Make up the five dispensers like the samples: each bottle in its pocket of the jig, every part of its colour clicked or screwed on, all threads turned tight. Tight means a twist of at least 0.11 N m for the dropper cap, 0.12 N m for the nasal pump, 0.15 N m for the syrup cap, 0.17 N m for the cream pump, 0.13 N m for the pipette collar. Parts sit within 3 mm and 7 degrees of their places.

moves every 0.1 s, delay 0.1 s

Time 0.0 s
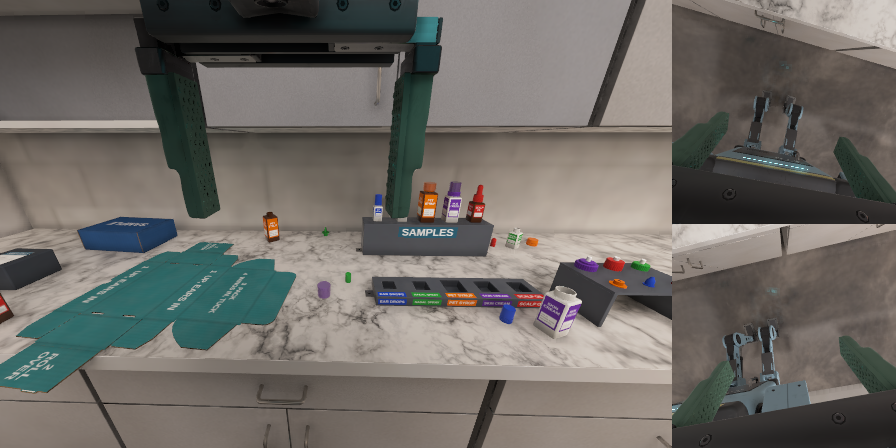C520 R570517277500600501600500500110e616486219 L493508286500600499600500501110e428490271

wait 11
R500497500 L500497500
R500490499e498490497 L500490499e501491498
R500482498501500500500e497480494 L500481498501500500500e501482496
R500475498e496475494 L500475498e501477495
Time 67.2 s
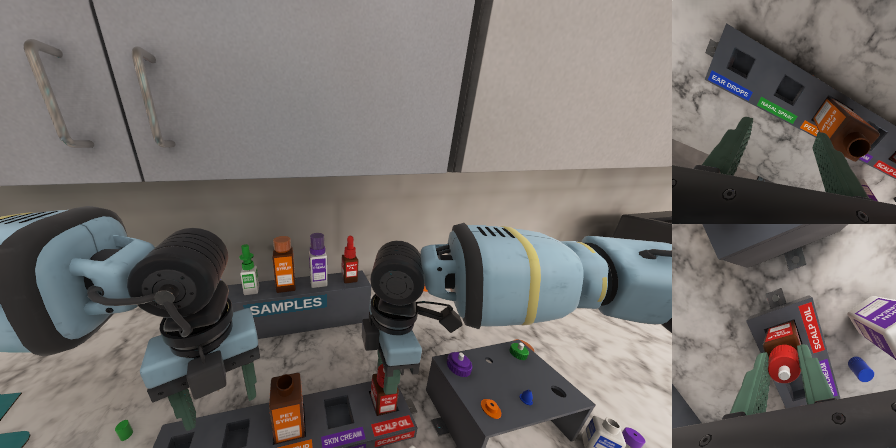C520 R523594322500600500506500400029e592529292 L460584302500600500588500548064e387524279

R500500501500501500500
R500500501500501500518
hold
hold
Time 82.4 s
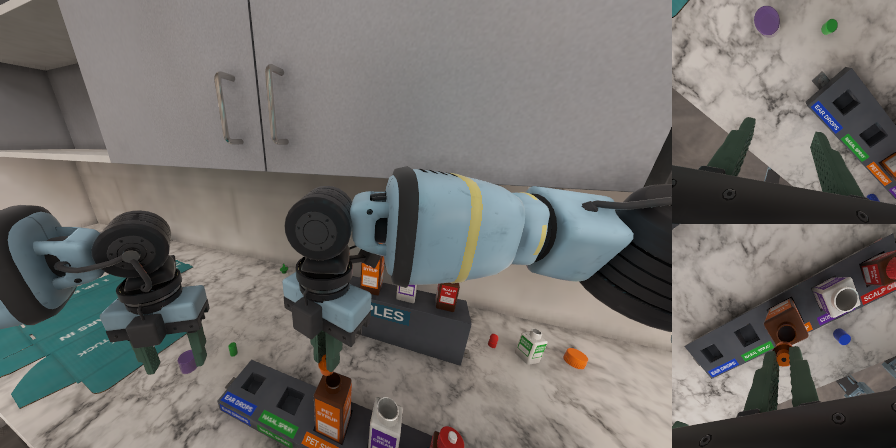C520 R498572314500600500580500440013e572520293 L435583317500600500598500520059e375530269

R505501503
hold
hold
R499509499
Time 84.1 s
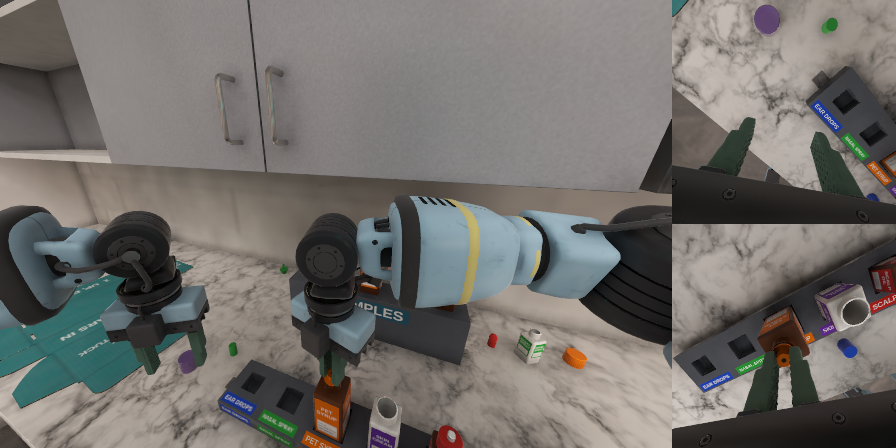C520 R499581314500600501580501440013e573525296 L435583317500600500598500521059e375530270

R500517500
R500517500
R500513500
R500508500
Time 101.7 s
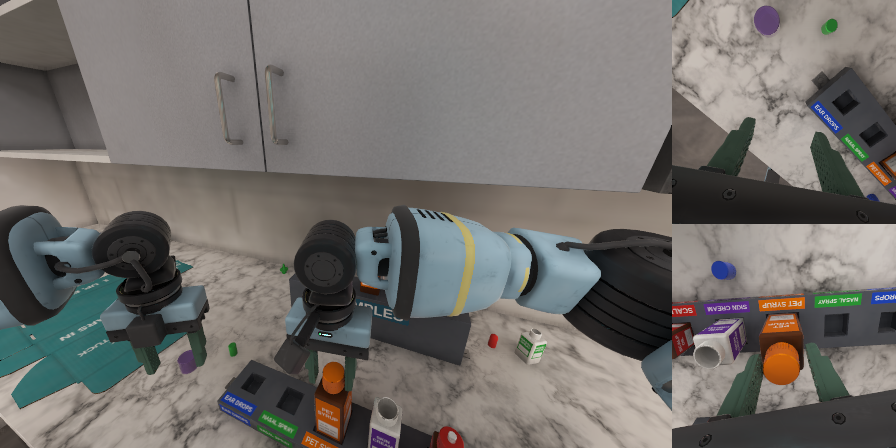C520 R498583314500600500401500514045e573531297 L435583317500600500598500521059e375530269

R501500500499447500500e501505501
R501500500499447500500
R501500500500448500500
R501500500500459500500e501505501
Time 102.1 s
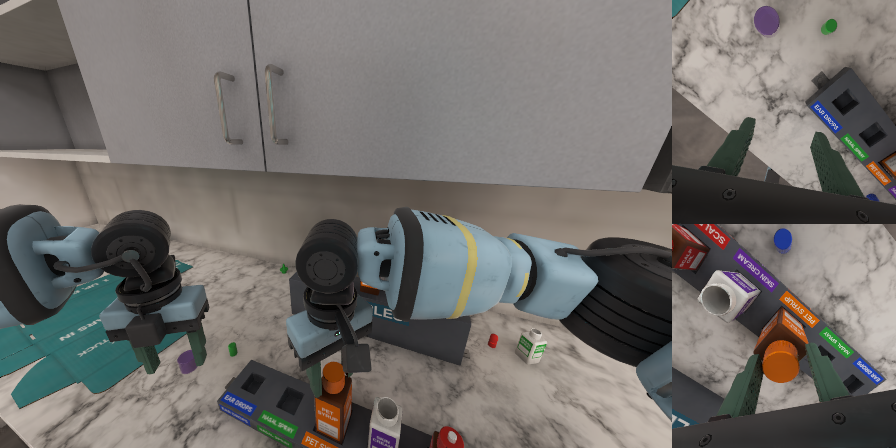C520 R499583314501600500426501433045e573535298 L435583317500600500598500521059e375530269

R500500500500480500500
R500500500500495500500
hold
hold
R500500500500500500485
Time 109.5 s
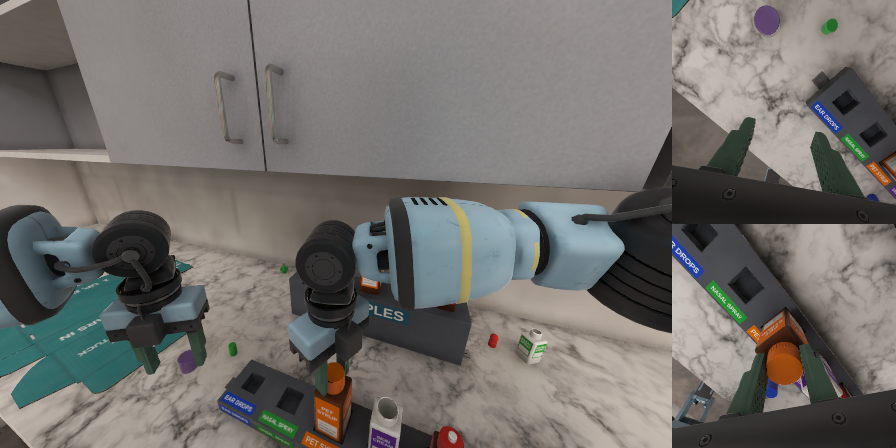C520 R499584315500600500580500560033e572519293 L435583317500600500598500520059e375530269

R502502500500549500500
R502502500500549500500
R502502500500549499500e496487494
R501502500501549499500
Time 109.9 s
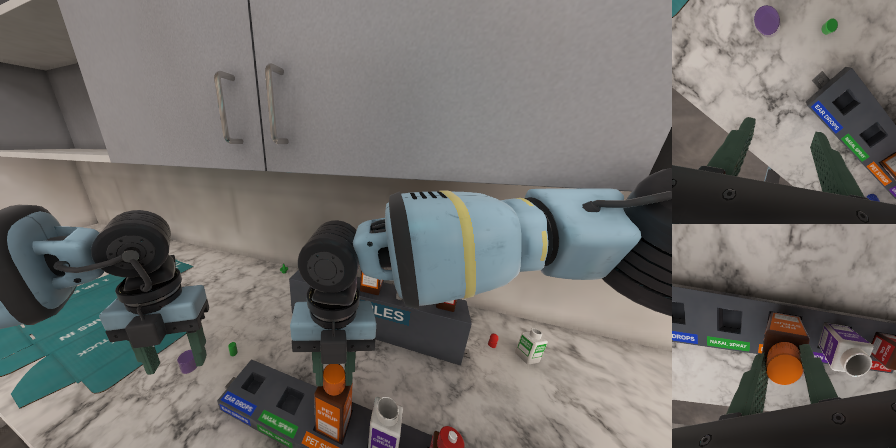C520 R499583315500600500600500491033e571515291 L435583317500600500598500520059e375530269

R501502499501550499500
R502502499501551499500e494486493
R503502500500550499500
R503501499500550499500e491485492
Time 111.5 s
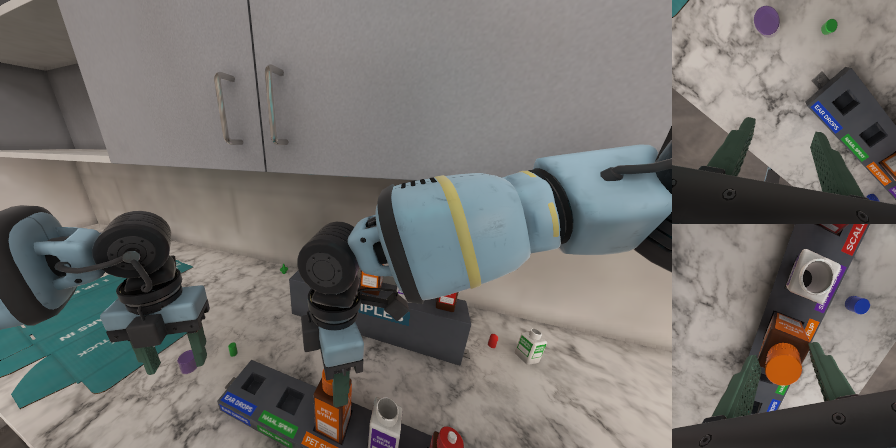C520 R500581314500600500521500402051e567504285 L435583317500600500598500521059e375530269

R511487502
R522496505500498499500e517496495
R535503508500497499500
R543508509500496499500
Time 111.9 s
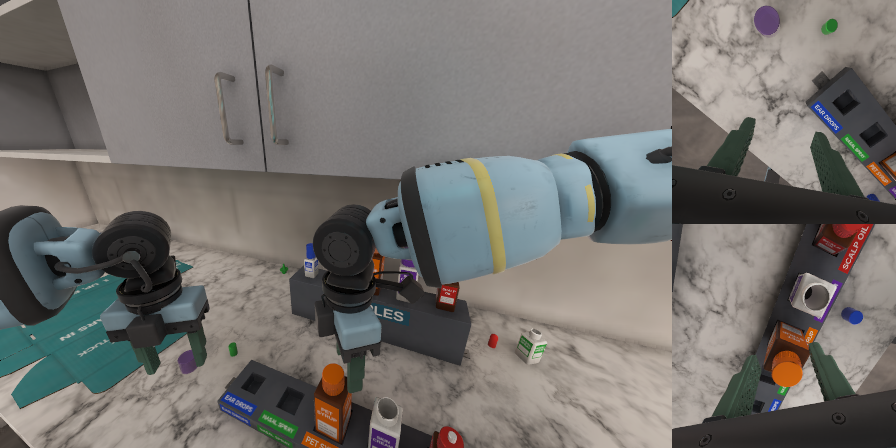C520 R506578315501600500524500403051e571503284 L435583317500600500598500521059e375530269

R547511508500495499500e540512498
R547512508500495499500e542517498
R546513509500496499500
R546513510500496499500
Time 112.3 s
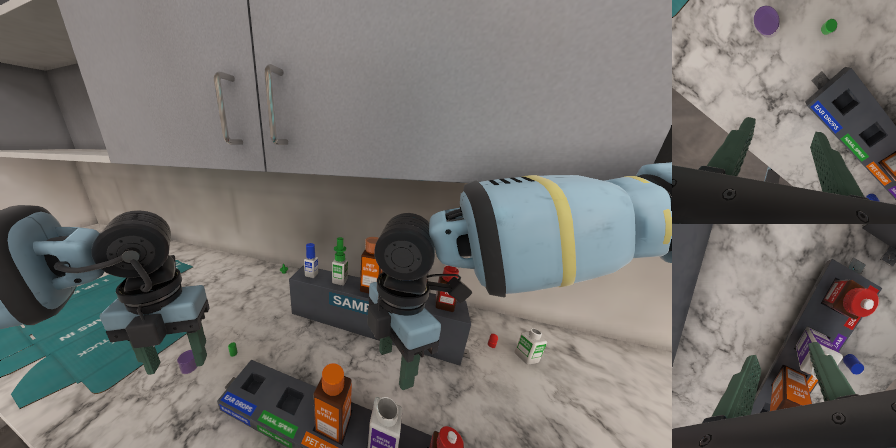C520 R527583319502600500530500405051e588507283 L435583317500600500598500521059e375530269

R547514510501495499500e540522492
R549514511501495500500
R550513512500495500500
R550511513500496499500
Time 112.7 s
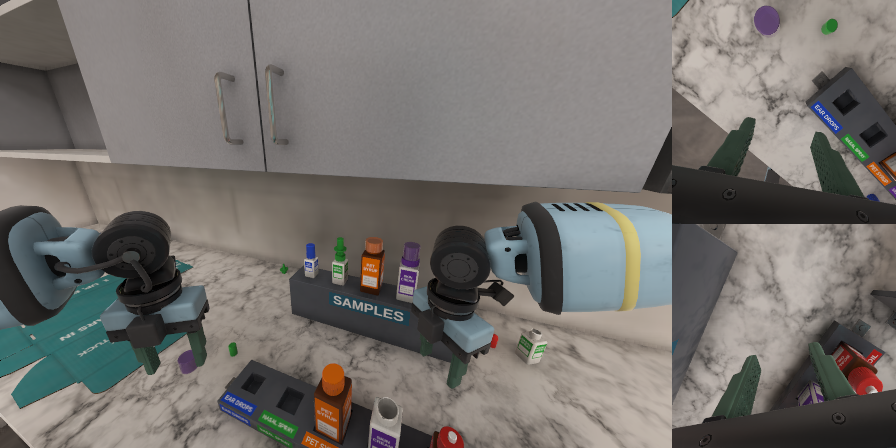C520 R548589323502600501537500407051e605516279 L435583317500600500598500521059e375530269

R549510514500496500500
R547508515500496500500e523513486
R542506515500496500500e516509489
R535504517500496500500e509506494
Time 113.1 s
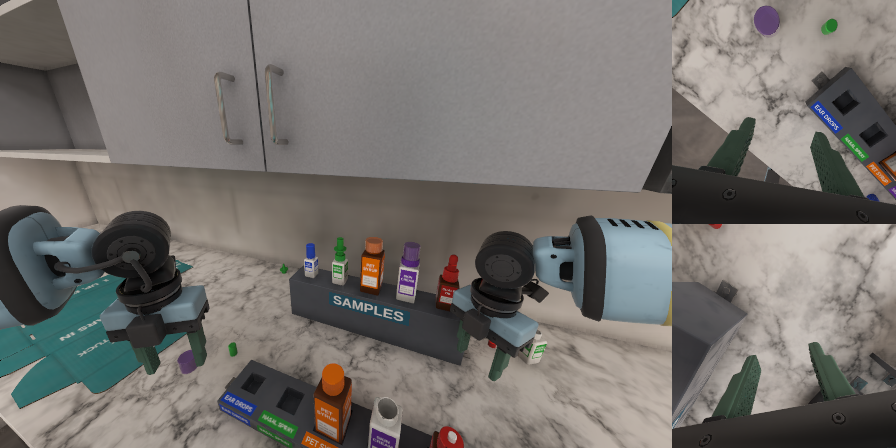C520 R569593329502600501542500409051e617523273 L435583317500600500598500521059e375530269

R530504520500497501500
R527505525500497501500
R528507532499496500500
R528507538500496500500
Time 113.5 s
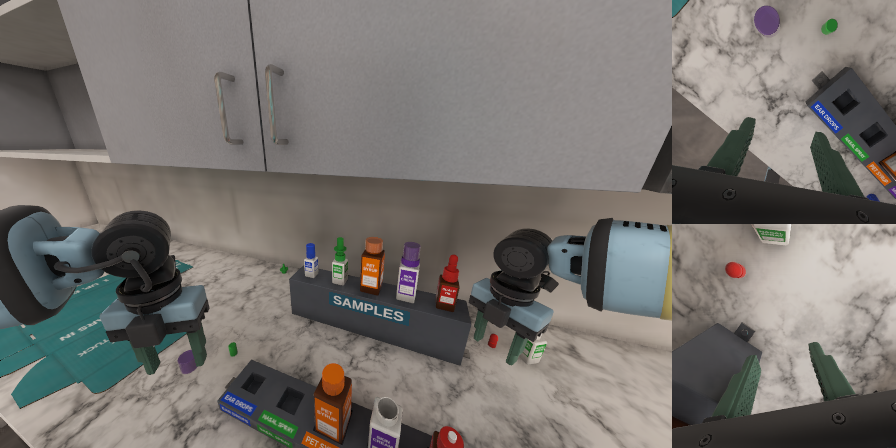C520 R582595339501600501547500412051e620526272 L435583317500600500598500521059e375530269

R527509541500495501500
R524508538500495501500
R518506530500497500500e482508517
R510503519501498500500
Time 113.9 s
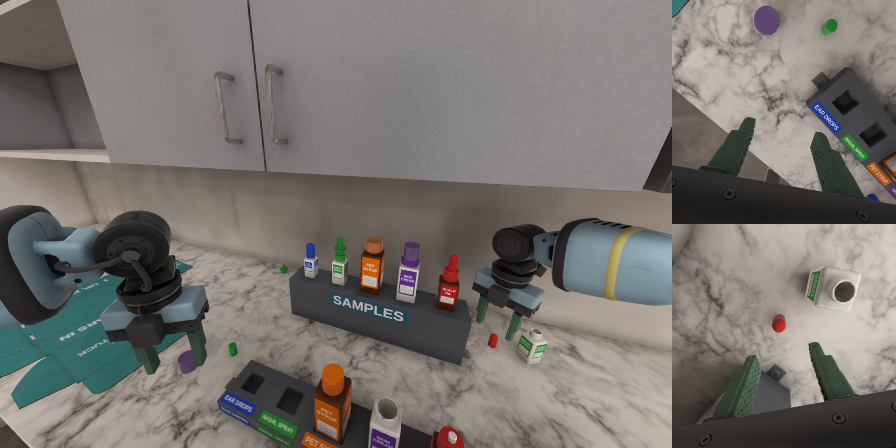C520 R594599354500600500553500415051e614532280 L435583317500600500598500521059e375530269

R503501508
hold
hold
hold
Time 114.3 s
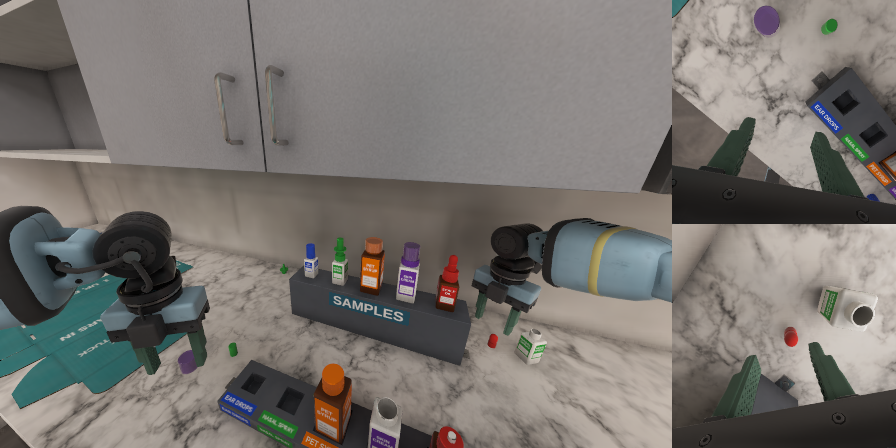C520 R596600358500600500554500416051e610534283 L435583317500600500598500520059e375530269

hold
R503508498500500500484
R505517496
R505524496
R502525498
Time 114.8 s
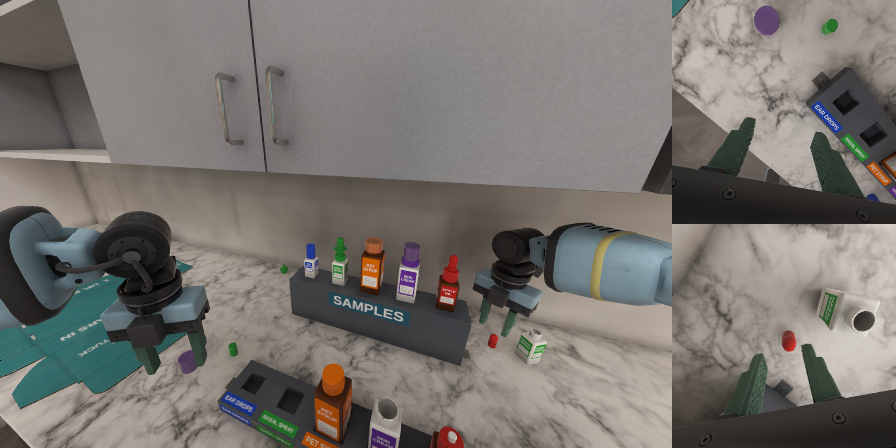C520 R597603357500600500554500416035e611535282 L435583317500600500598500520059e375530269

R500521499
R500516499
R500509500
hold
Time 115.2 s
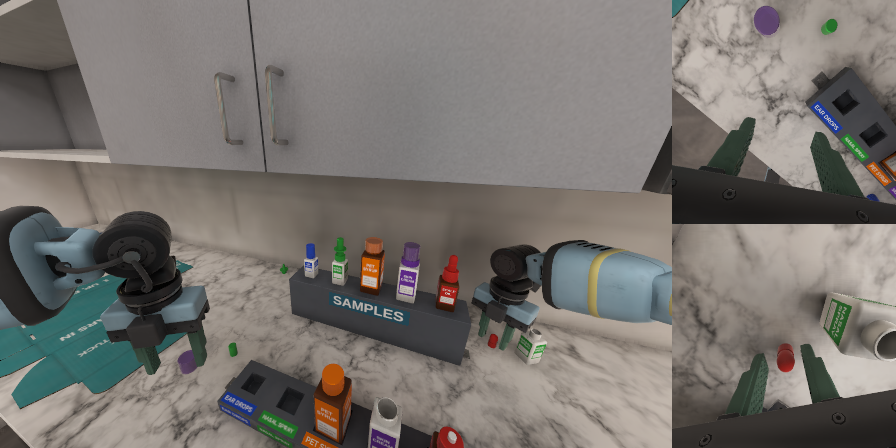C520 R597612356500600500554500416035e612540283 L435583317500600500598500521059e375530269

hold
hold
hold
R500500500500500500465
hold
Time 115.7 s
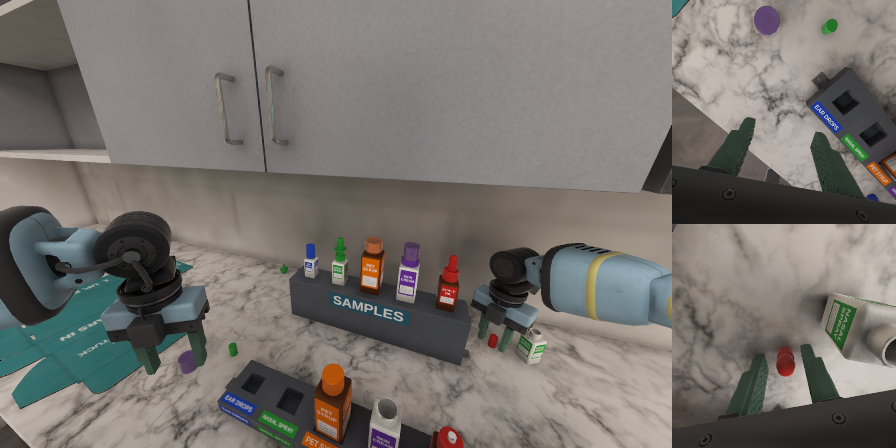C520 R597613356500600500554500416035e612540283 L435583317500600500598500521059e375530269

hold
hold
R500498500
R500486500
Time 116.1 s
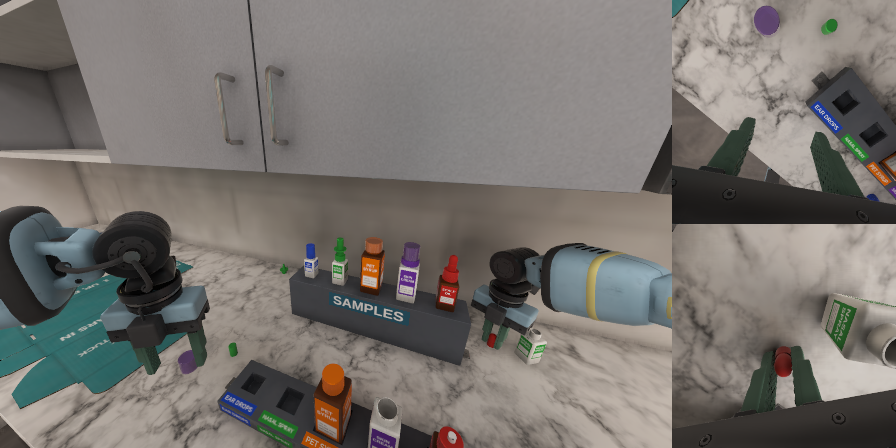C520 R597613356500600500554500416016e612540283 L435583317500600500598500521059e375530269

R500473500e500486498
R500463499e499480498
R497460497499500499500
R491466492499499499500
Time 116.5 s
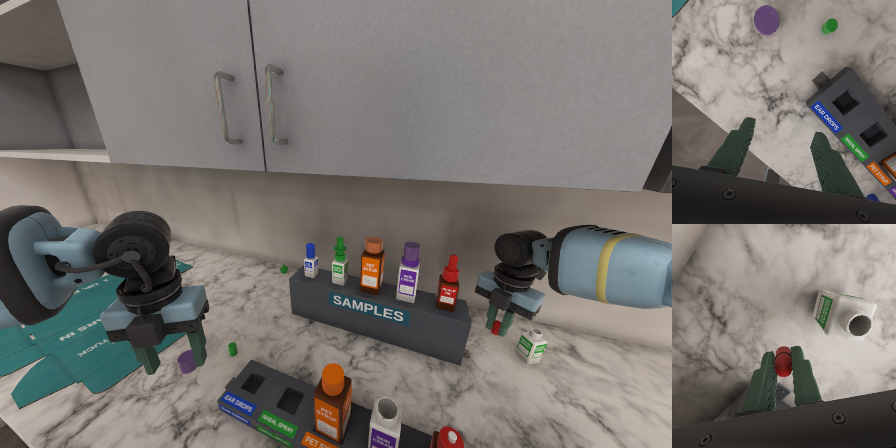C520 R597598356500600500554500416016e612533281 L435583317500600500598500520059e375530269

R484477484500497500500
R476482474500495500500
R468484466500494500500
R463485462499494500500e509483484
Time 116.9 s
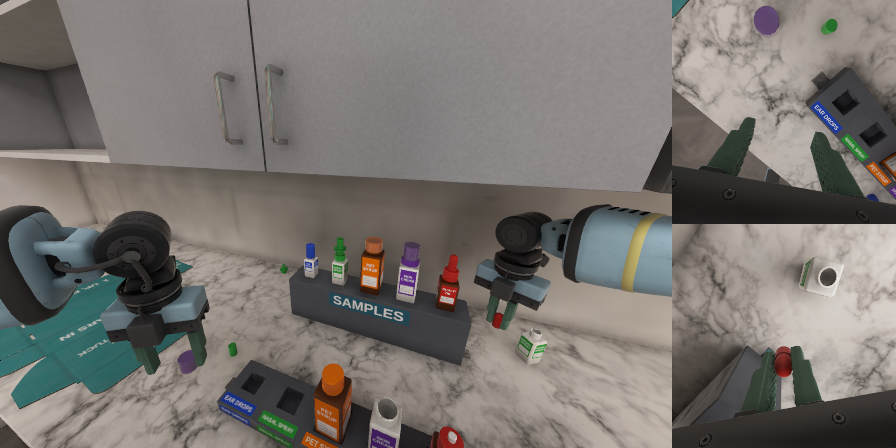C520 R589590348501600500558500419016e615528277 L435583317500600500598500521059e375530269

R462487461499494500500
R461488461499493500500
R462489460499493501500
R462490460499493501500
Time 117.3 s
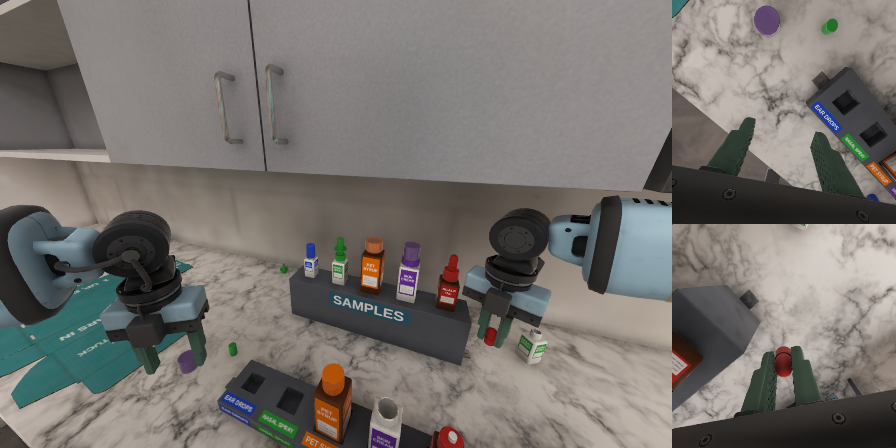C520 R570584329501600500567500426016e619521271 L435583317500600500598500521059e375530269

R461491461499494500500e496487497
R460493461499494500500e491485500
R461494461499493500500e491486501
R462495461499493501500e488488504
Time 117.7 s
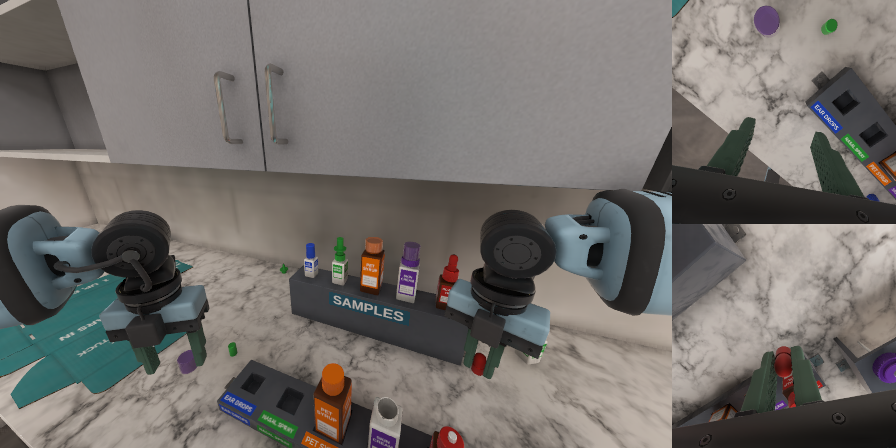C520 R555580314501600500573499432016e617516270 L435583317500600500598500521059e375530269

R464495463500494501500e485487505
R471498470500495500500e486491506
R479499479499496500500e490498507
R489499489e495501505
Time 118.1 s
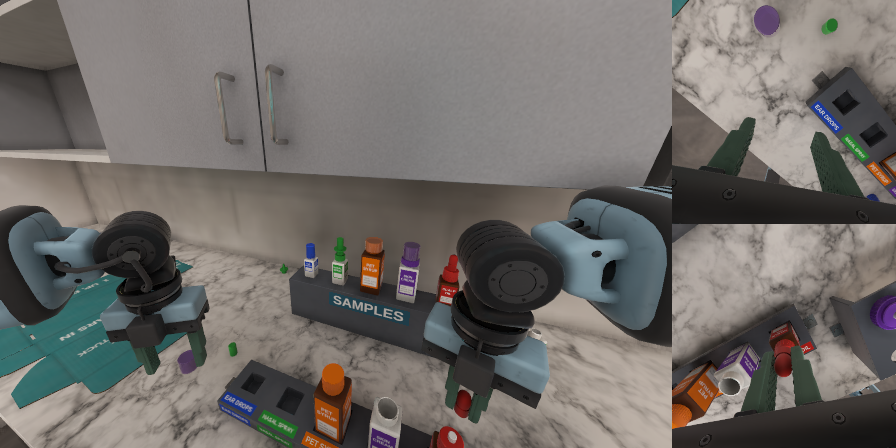C520 R541579300501600501579500438016e611511272 L435583317500600500598500521059e375530269

Re499501502
hold
hold
R498508500
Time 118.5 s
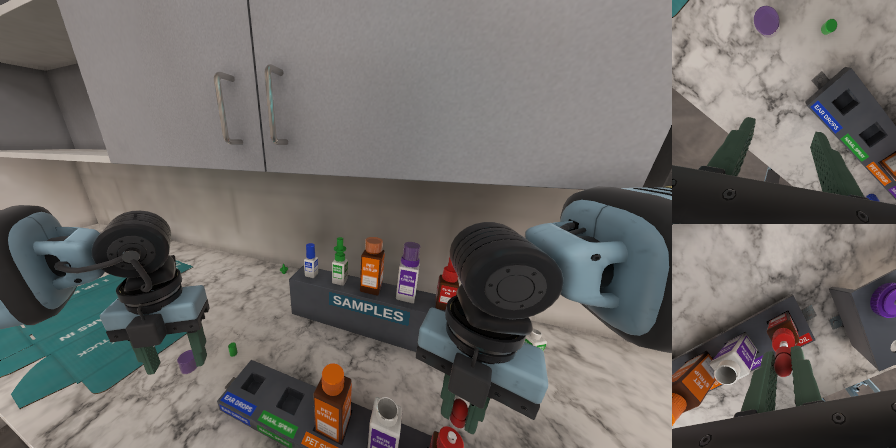C520 R539579299500600499579499439016e610512273 L435583317500600500598500521059e375530269

R497515498501500500500
R499516498
R500512499
R500509500
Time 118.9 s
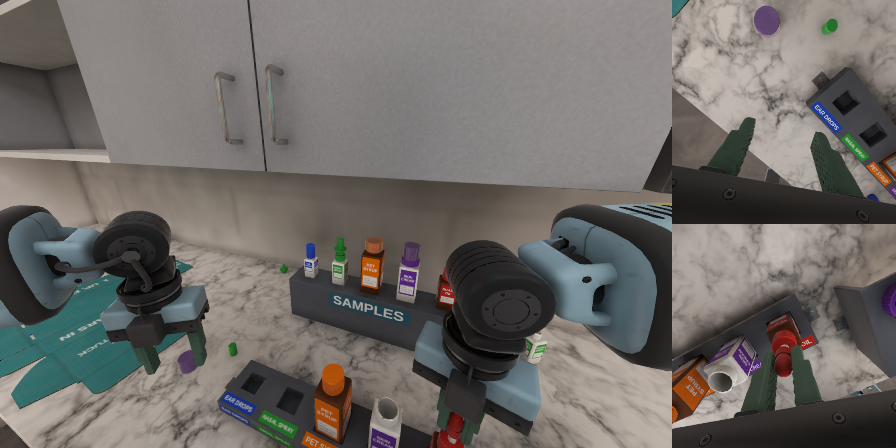C520 R538584298501600500579500439016e609514275 L435583317500600500598500521059e375530269

R500508500
R500506500
hold
hold
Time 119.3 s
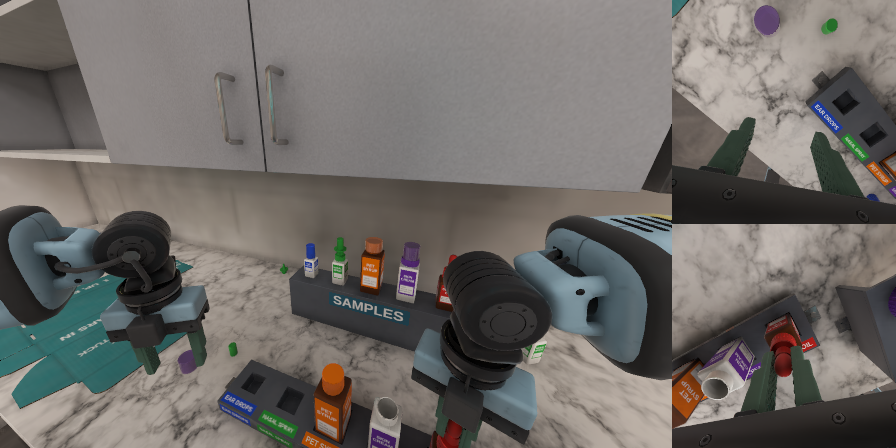C520 R538587298501600500579500439016e609515276 L435583317500600500598500521059e375530269

hold
R500504501
R500507501
R500510500
R500513500
R500514501499500501500
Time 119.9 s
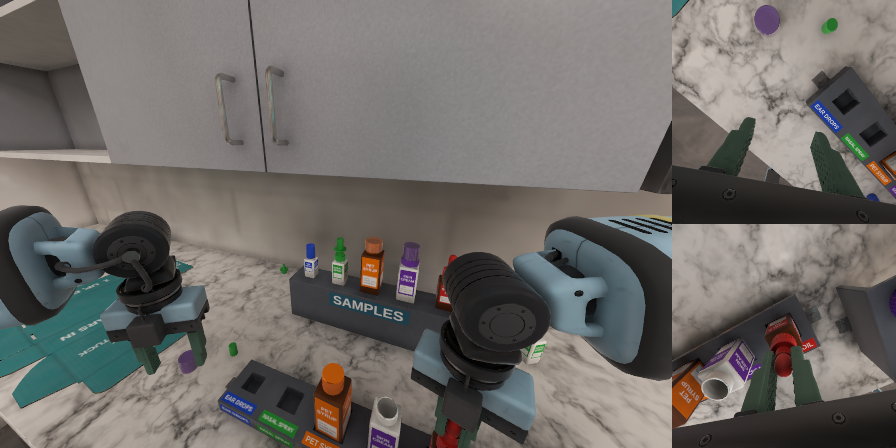C520 R538587299501600501579500439016e609515276 L435583317500600500598500521059e375530270

R500516501
hold
R500513501
R500508500
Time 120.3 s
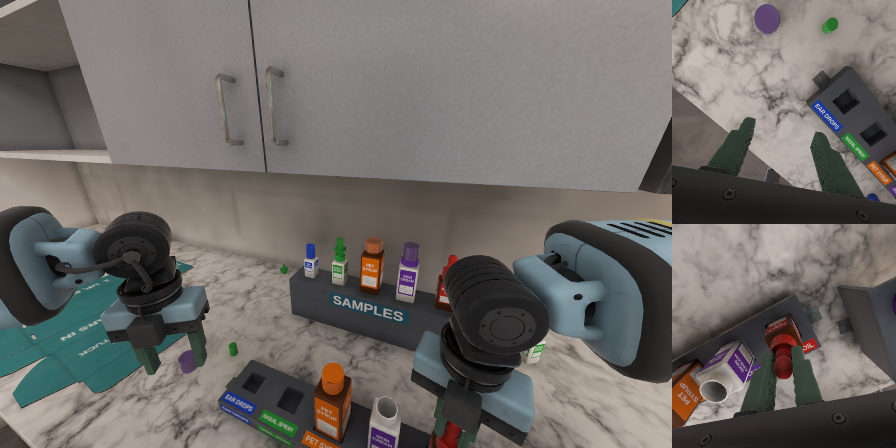C520 R538588299500600501579500439017e609516277 L435583317500600500598500521059e375530270

R500503500
R500498501
R500494501
R500492500
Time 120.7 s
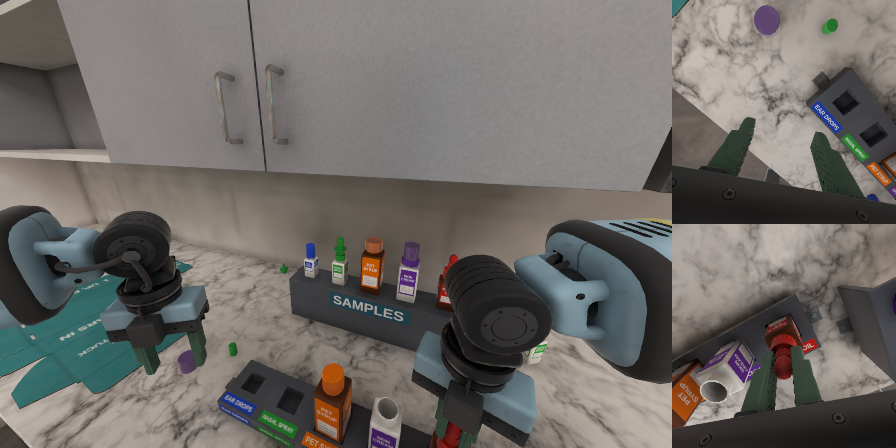C520 R538588298500600500579500439016e610516276 L435583317500600500598500520059e375530269

R500494500
hold
hold
hold
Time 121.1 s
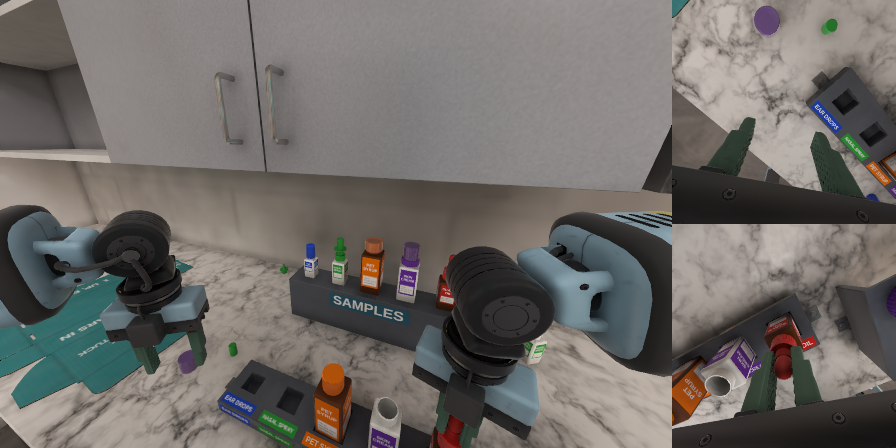C520 R538585298500600500579500439016e610515275 L435583317500600500598500521059e375530269

R500505500e498498500
R500510499
hold
R500503500
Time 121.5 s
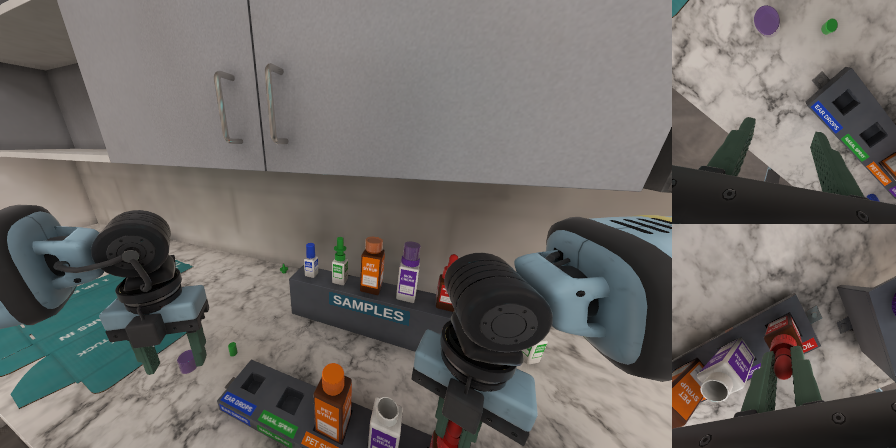C520 R538588298500600500579500439016e609515276 L435583317500600500598500521059e375530269

R500501500
hold
R500501500500500500540
hold
hold
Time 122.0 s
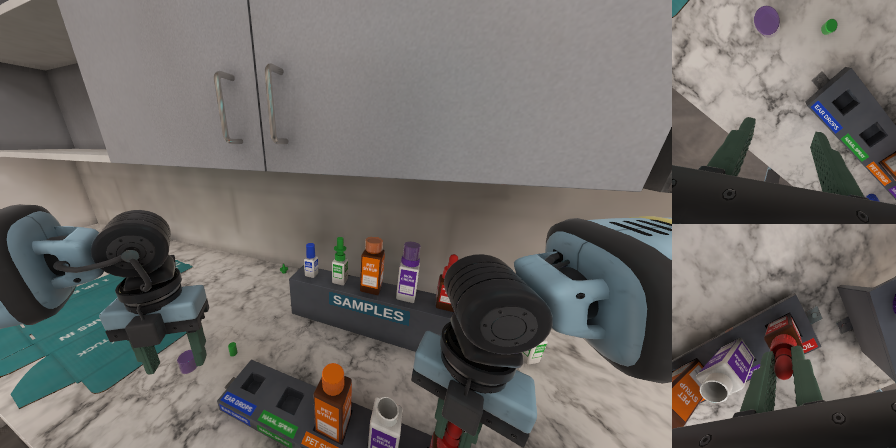C520 R538588298500600500579500439024e609515276 L435583317500600500598500521059e375530269

hold
hold
hold
R502500502500499500500 L499500500
R508500508500497500500 L491499500
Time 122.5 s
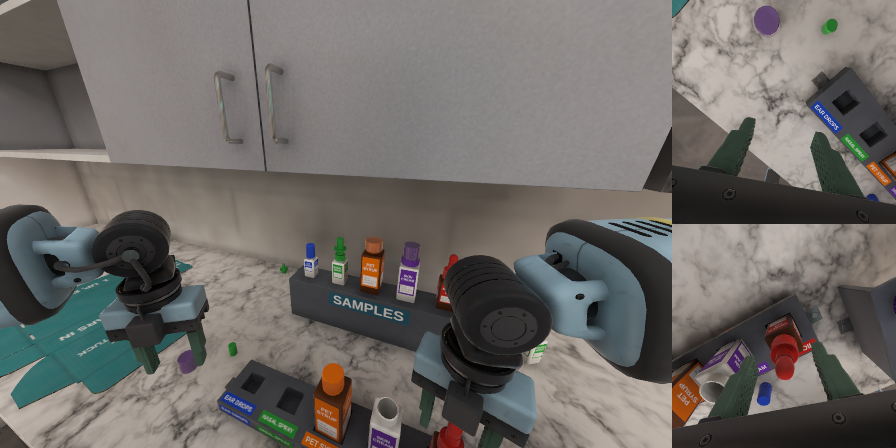C520 R538588298500600500579500439056e609515276 L435583317500600500598500521059e375530269

R516500515500495500500 L483498500
R525500522500491500500 L475499500
R532501526500489500500 L470500500
R537501528500487500500 L474501500
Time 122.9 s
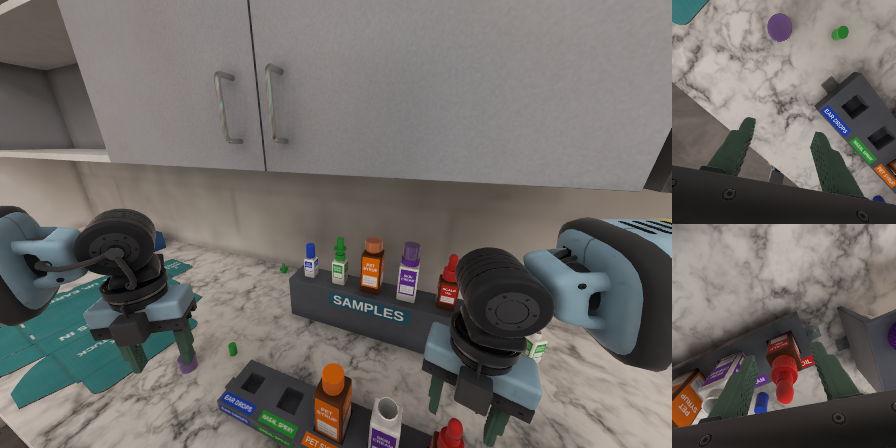C520 R545588304500600500584500446056e614518274 L428582317500600500598500520059e372531266

R540501530500485500500e518511488 L481501500
R542501531500485500500e515510489 L490501500
R543501531500485500500e513511491 L497501500
R543502531500485500500e510509493
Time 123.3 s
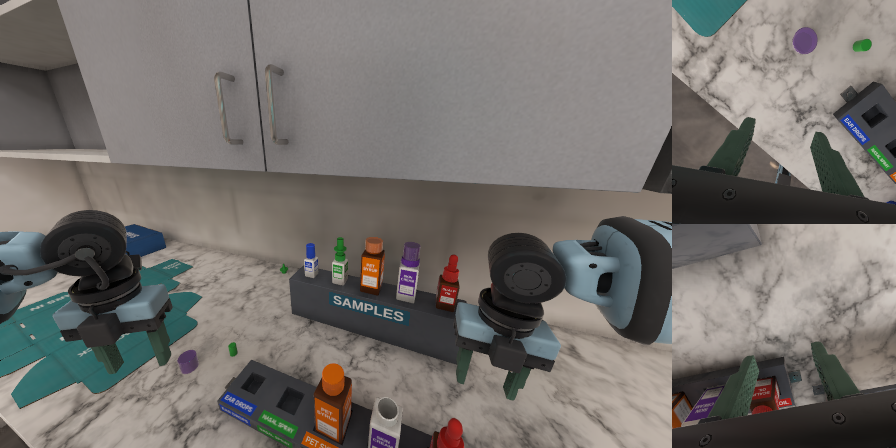C520 R562588316500600500593500464056e622524269 L420583317500600500598500520059e368534261

R543501531501485499500
R542501530501485499500
R542500531500484500500
R543498531500484500500
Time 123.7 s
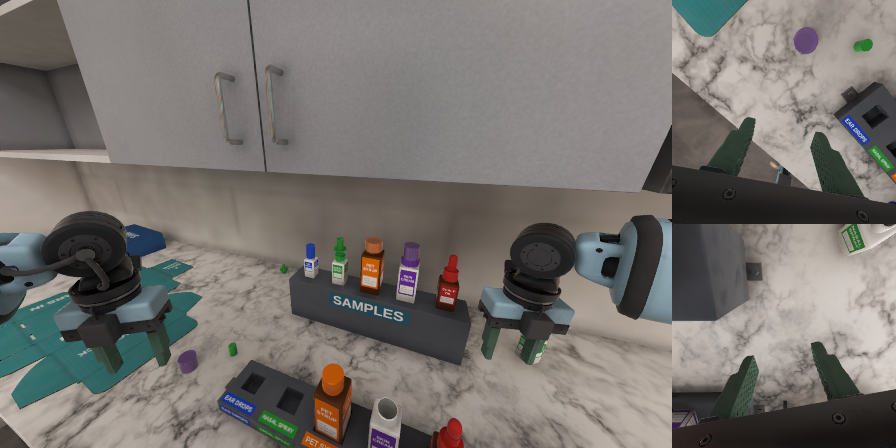C520 R581589329500600500599500486056e625528267 L420583317500600500598500520059e368534261

R543498531501485500500 L500500500
R541498530501486499500e493501509
R538498529500486499500
R529498523500489499500
